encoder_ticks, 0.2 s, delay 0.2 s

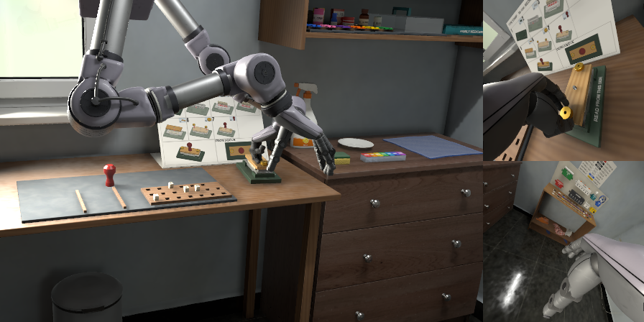R joints -19 28 129 16 -71 18, 385 -348 1072, 0 0 -100, 100 0 0, 96, tips 15 -12 123, 26 105 124, 5 106 125, -16 106 122, -40 102 103. L joints 33 -2 28 -25 -91 145, 458 344 873, 0 0 -100, 74 -68 0, 25, tips 15 -26 124, 22 -66 126, 5 -67 125, -11 -41 66, -27 -37 59. Torso joints 668. Base. Camera 81 -1423 1413, 16 94 -29, 99 -15 6
1835,2367,3521,2233,1237,2257,96,15,-12,123,26,105,124,5,106,125,-16,106,122,-40,102,103,2427,2029,2368,1765,1011,3698,25,15,-26,124,22,-66,126,5,-67,125,-11,-41,66,-27,-37,59,668,0,0,2048

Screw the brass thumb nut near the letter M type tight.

1834,2370,3522,2234,1238,2259,96,15,-12,123,26,105,124,5,106,125,-16,106,122,-40,102,103,2339,2015,2503,1676,1035,3539,6,15,-34,122,22,-59,124,5,-61,124,-11,-41,65,-27,-37,59,668,0,0,2048
